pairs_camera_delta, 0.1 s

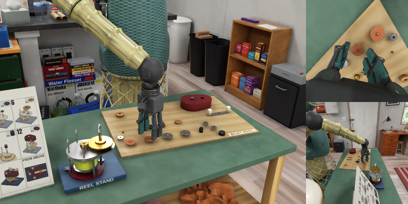R -10 104 1143, -1 91 42, -76 -28 58, 49. Camera 631, 2 -91 -42

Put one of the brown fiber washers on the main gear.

position x=-1 y=+4 z=+2
